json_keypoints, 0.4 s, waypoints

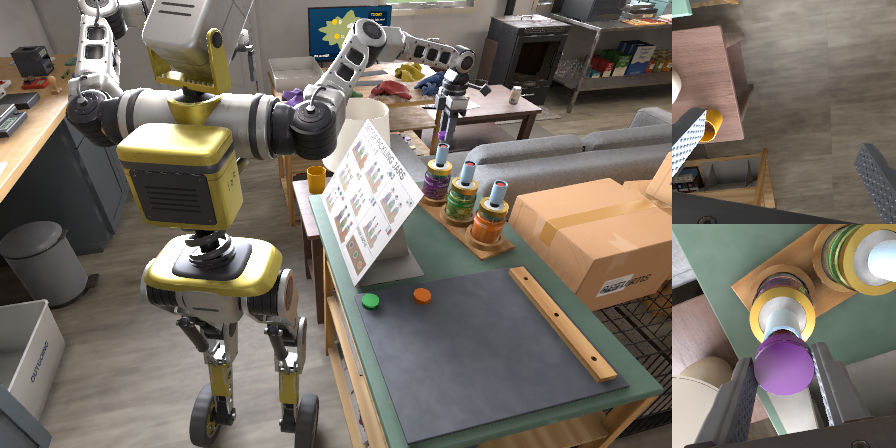R 450 -553 1023, -1 0 -100, -98 -21 1, 41. L 478 86 1156, 0 0 -100, 0 100 0, 110. Base. Camera -659 -343 1530, 78 8 -62, 11 -99 1
{"right": {"points": [450.7, -552.8, 1143.2, 479.4, -546.7, 1023.0, 419.9, -559.4, 1023.5]}, "left": {"points": [477.4, 85.8, 1275.5, 477.6, 150.8, 1155.5, 477.6, 20.8, 1155.5]}, "base": [0.0, 0.0, 0.000]}

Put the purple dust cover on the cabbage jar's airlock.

{"right": {"points": [450.9, -553.2, 1135.2, 460.8, -551.4, 1015.2, 440.0, -555.8, 1015.3]}, "left": {"points": [477.4, 86.0, 1275.5, 477.5, 151.0, 1155.5, 477.6, 21.0, 1155.5]}}
